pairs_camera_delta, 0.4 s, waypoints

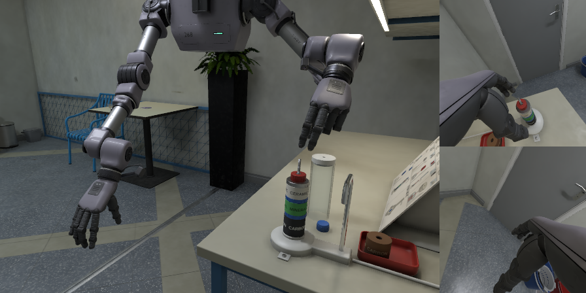R -315 231 782, 0 96 28, -33 26 -91, 96, tips 15 -12 123, 26 105 124, 5 106 125, -16 106 122, -40 102 103. L 198 -19 638, -22 91 35, 35 -26 90, 74, tips 15 -2 124, 25 -91 126, 5 -91 125, -11 -40 66, -27 -38 59. Base. Camera 1226, 0 -96 -28

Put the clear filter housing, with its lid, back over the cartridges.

R: position x=+0 y=+0 z=+1 rotation rx=+0.0 ry=+0.0 rz=+0.1 | L: position x=+30 y=-1 z=+41 rotation rx=+0.9 ry=-32.6 rz=+2.2 grip=-1 thumb thumb_x=+0 thumb_y=-1 thumb_z=+0 index index_x=+0 index_y=+1 index_z=+0 middle middle_x=+0 middle_y=+0 middle_z=+0 ring ring_x=+0 ring_y=+0 ring_z=+0 little little_x=+0 little_y=+0 little_z=+0 | base forward=+0 left=+0 turn_left=+0.0
